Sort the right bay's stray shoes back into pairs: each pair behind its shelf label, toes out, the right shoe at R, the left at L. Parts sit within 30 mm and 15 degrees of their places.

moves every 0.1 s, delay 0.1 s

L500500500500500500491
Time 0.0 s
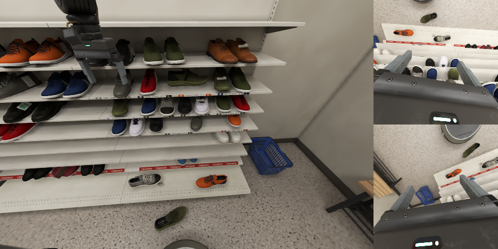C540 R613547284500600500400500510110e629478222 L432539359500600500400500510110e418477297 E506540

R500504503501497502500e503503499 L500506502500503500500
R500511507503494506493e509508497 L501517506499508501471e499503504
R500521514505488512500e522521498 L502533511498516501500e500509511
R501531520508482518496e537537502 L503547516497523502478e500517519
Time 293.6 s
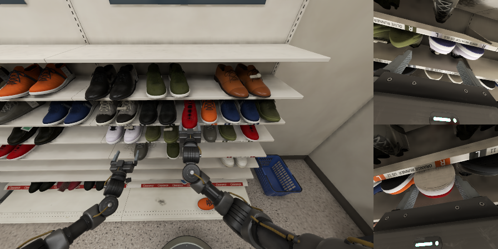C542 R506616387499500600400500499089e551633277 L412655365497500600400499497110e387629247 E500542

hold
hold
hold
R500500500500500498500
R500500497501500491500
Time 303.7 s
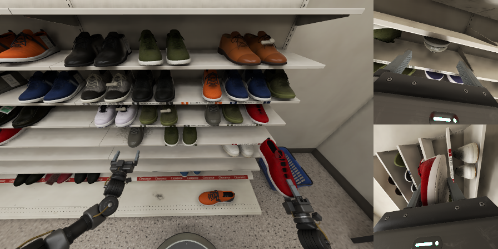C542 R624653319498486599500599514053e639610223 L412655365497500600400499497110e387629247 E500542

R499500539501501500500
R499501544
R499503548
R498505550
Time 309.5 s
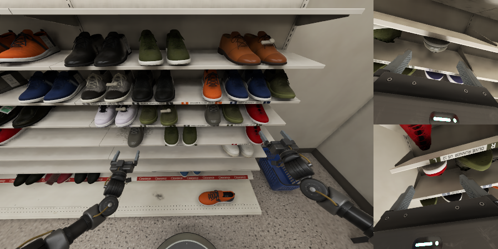C542 R617617371497500600400500497110e645603246 L412655365497500600400499497110e387629247 E500542

R500499512 L499500509
R500499525 L499501520500500499500
R499499540e487508532 L499501531
R499500547500499500500 L500502535
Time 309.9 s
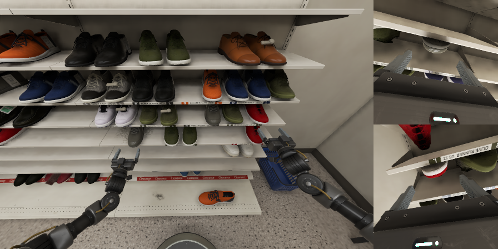C541 R617617378497500600400500497110e643605250 L411656371497500600400500497110e388629250 E500542

R499499546 L499500534
R499499539 L499500531
R499499531 L499499525
R500500524500501500460 L500500520500500500460
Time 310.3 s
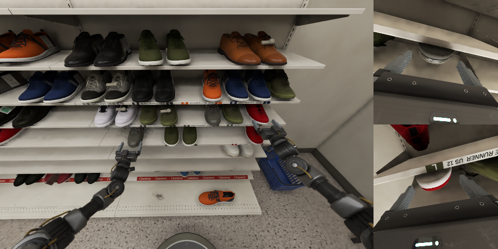C542 R616617397496500600400500496110e634609267 L411656385497500600400500497110e394630262 E500542

R499500514500500500460 L499500511500500500460
R500500505500500500460 L500500504500500500460
R500499500500500500460 L500499500500500500460
R500499499500500500490 L500499499500499500490
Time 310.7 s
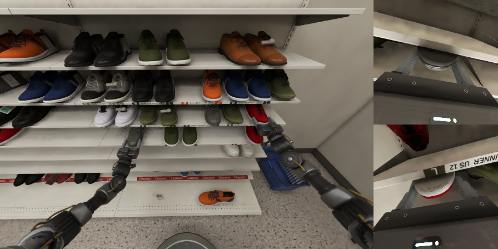C542 R616617401496499600400500496089e632609270 L411656388497500600400500497082e396629265 E500542

R500499499500500500490 L500499499500500500490
R501500498500500500490 L500499498500500500490
R501500492 L500499493
R501500484 L500499485
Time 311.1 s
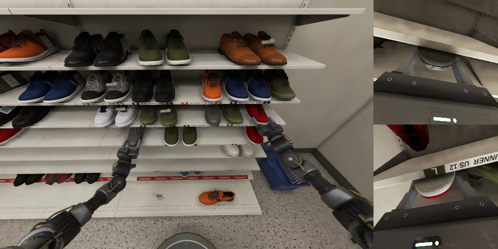C542 R616617400496499600400500496089e632609270 L411656388497500600400500497082e396629265 E500542

R501500474 L501499477
R501500469 L501499472e487500479
R500500473 L500499476
R500500482500500500521 L500499483501500500528
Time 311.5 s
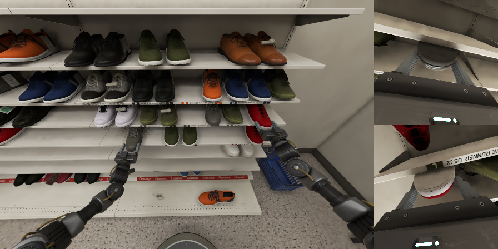C542 R616617390496499600400500496089e636609262 L411656379497500600400500497082e392630258 E500542

R500500491 L500499492
hold
hold
hold
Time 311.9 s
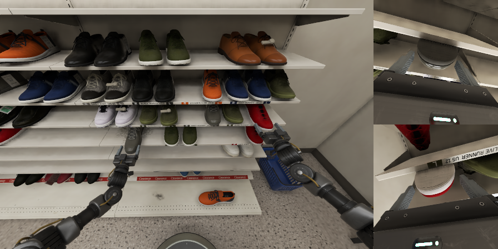C542 R616617387496499600400500496110e638608258 L411656376497499600400500497106e390630255 E500542

hold
R500499500500500498500 L501501499500500501500
R500499497500500491500e506493500 L501500496499500508500
R500499493500500482500 L500500493499500518500
R500500490501500471500 L499499491500500530500
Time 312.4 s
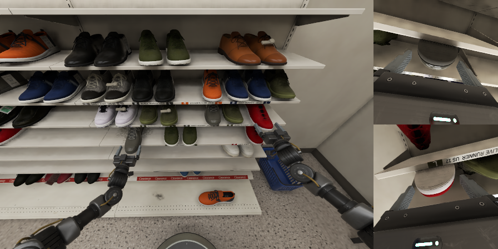C542 R616617386496500600400505496110e639607258 L411656375497500600400496497110e390630254 E500542

R501500490502501461500 L500499491502501539500
R500500494503501456500 L500499494503502544500
R500500499504501455500 L500500498504503546500
R500500501504501454500 L500499501505503546500e492491513
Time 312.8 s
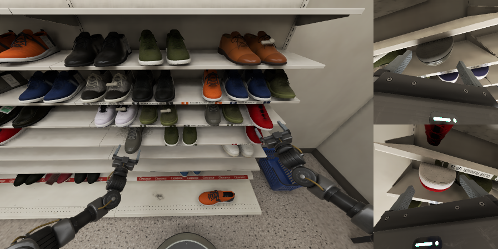C542 R617617383497499600415553498110e642603257 L411656372499497600415448497110e387628255 E500542

R500500501504502455500 L500499502506503545500
R500499502504502458500 L499500502506503541500
R500500505504502463485 L500501504505503537485
R500500513505501472500 L500501513506501528500
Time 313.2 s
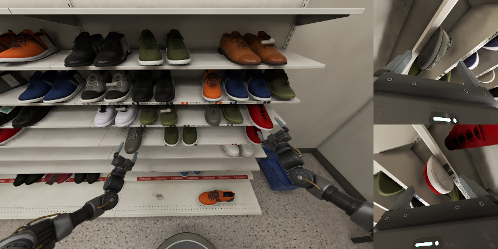C542 R617617383497495600463593503110e643602259 L411655372507491599463407494110e384624259 E500542

R498502521505501480479 L500503521507499519475
R499502524505501486500 L500504524507499512500
R499502521504501491460 L500504521505499509460
R500500512503501495460 L500502512503499505460
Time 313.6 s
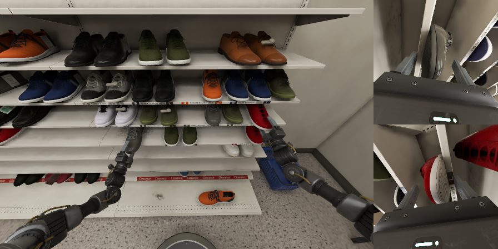C542 R616617390496489599495599511085e638605265 L411656379511485598494401486085e390625267 E500542

R500500503501501498460 L500500504501499501460
R500498500501500500460 L499499500500500500460
R500499500500500500490 L499500500500500500490
R500499500500500500490 L500500500500500499490
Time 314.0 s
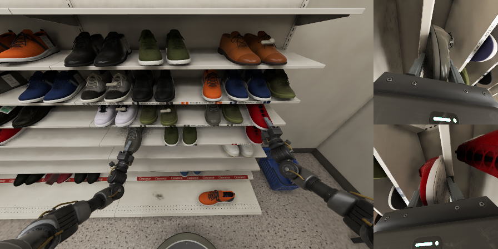C542 R616617394496487599500599513051e636606268 L411657382511483598498402483050e394626270 E500542

R500499499500500500490 L500500500500500499490
hold
hold
hold
hold
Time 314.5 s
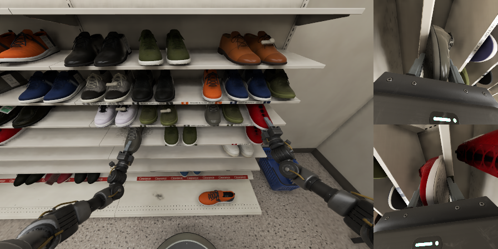C542 R616617393496487599500599513051e636606268 L411657383511483598498402483050e394626270 E500542

hold
R500498489e507495493 L500498488
R501496475e514491483 L501497473
R501496457 L501497455500500500500
R502496445 L501496443
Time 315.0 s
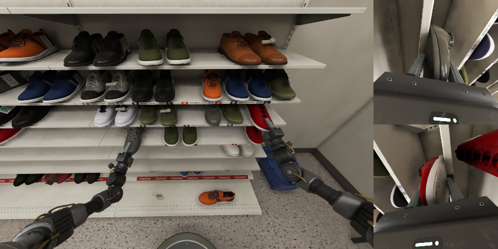C542 R616617388496487599500599513051e639604264 L411657377511483598498402483050e391626265 E500542

R502497439 L501497436e473494461
R502497438 L502498436e477493463
R502498438 L502498436
R502498437 L502498436
